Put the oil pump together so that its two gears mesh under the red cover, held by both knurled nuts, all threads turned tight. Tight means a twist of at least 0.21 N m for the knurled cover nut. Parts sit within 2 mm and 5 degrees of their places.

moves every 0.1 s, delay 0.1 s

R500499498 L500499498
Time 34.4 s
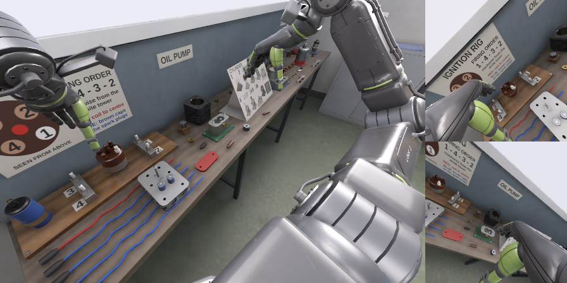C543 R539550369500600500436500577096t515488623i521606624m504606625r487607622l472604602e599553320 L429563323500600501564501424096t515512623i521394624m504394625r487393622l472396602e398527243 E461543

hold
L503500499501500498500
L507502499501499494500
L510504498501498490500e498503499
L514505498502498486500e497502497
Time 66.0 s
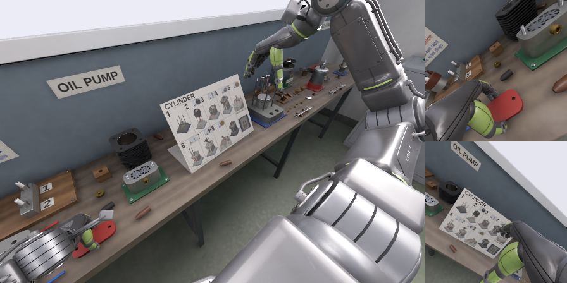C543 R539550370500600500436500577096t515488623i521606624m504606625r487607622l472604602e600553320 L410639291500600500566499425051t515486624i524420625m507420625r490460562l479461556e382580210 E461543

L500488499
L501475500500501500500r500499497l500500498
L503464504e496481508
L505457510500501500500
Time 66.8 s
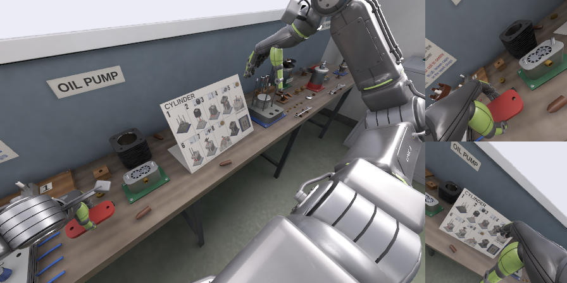C543 R539550370500600500436500577096t515488623i521606624m504606625r487607622l472604602e600553320 L414618300500600499565499424051t515486624i524421625m507420625r490458557l478460552e382570221 E461543

L522488541e520492544
L522490541501501500500
L522491542
L521492542501501501500
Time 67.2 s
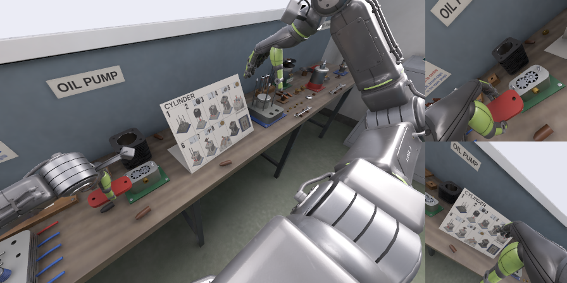C543 R539550370500600500436500577096t515488623i521606624m504606625r487607622l472604602e600553320 L423612318501600499564499423051t515486624i524421625m507420625r490458556l478459551e391567239 E461543

L521495540
L519499536501501500500e528497529
L513506525e521501519
L507511513e513505510
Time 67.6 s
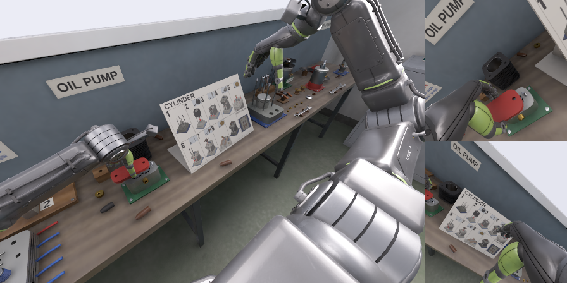C543 R539550369500600500436500577096t515488623i521606624m504606625r487607622l472604602e599553320 L432611336500600499563499422051t515486624i524421625m507420625r490458556l478459551e403566254 E461543

L502508504e506504504
L500502500
hold
L500499498501500500500
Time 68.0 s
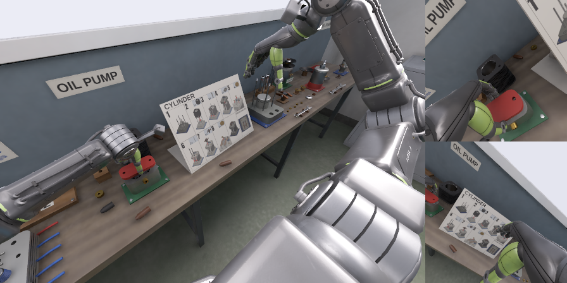C543 R539550369500600500436500577096t515488623i521606624m504606625r487607622l472604602e599553320 L434614340500600499563499422051t515486624i524421625m507420625r490458556l478459551e406567257 E461543

hold
L500498499
hold
L499498499
L498499499500499500500
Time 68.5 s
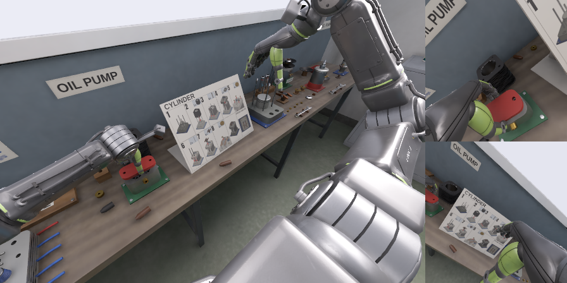C543 R539550369500600500436500577096t515488623i521606624m504606625r487607622l472604602e599553320 L434615341500600500563500422051t515486624i524421625m507420625r490458556l478459551e406567257 E461543

L499501499
L500503499
L500504499
L500505499
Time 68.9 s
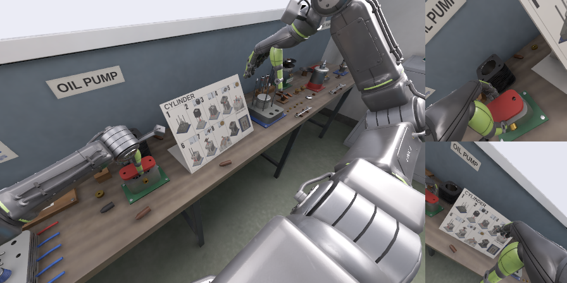C543 R539550369500600500436500577096t515488623i521606624m504606625r487607622l472604602e599553320 L434616341500600500563500423051t515486624i524421625m507420625r490458556l478459551e406568257 E461543

L500506499
L500504499
L500504498
L500504498
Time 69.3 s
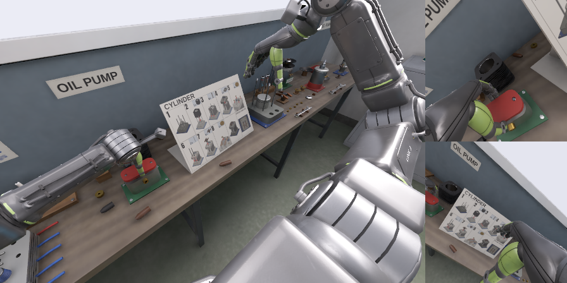C543 R539550369500600500436500577096t515488623i521606624m504606625r487607622l472604602e599553320 L434618341500600500563500423051t515487624i524421625m507421625r490458556l478459551e407570257 E461543

L499504499
L499503499
L500503498
L500502499t500482498i500509499m499508499l500499500
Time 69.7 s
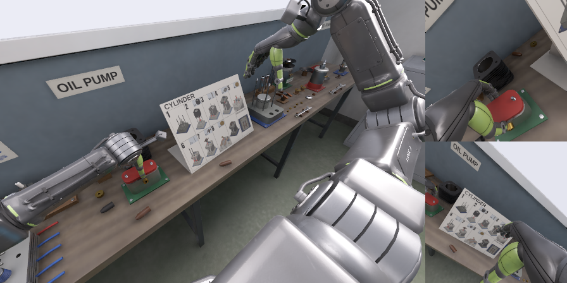C543 R539550369500600500436500577096t515488623i521606624m504606625r487607622l472604602e599553320 L434621341500600500563500423051t515487624i524421625m507421625r490458556l478459551e407571257 E461543

hold
hold
L500500499t500486498i500507499m500506499
L500498499t500495500i500502500m500502500
Lt500501500i500499500m500499500
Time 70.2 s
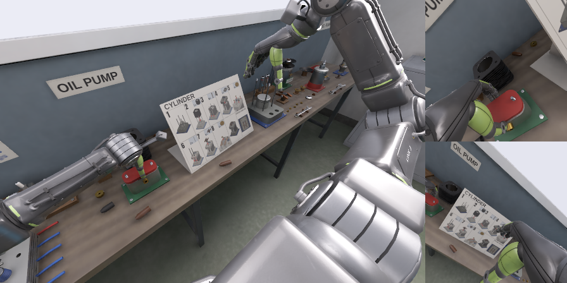C543 R539550369500600500436500577096t515488623i521606624m504606625r487607622l472604602e599553320 L434621341500600500564500423052t514487624i524421625m506421625r489457556l478458551e407571257 E461543

L500495499t500503500i500496500m500497500
L499485498500499500500t500504500i500495500m500495500
L494475496500498500500t501496500i500501500m500501500r501502510l501503508
L477477491500495500500t501488499i499507499m500506499r501502508l501503507e487486492
